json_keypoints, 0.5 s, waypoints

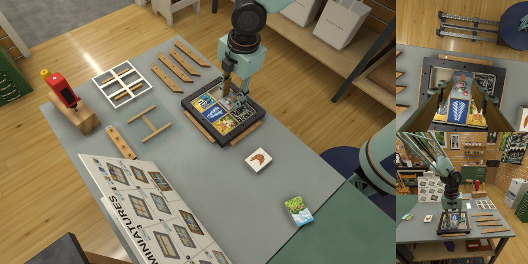R 521 -571 871, 0 0 -100, -1 100 0, 54. Base. Camera 976 -209 1583, -32 -39 -86, -78 62 1
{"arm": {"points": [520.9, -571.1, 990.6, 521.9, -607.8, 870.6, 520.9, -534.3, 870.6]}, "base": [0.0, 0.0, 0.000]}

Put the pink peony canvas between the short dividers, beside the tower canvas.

{"arm": {"points": [521.0, -571.3, 990.6, 522.1, -615.3, 870.5, 520.7, -526.8, 870.6]}}
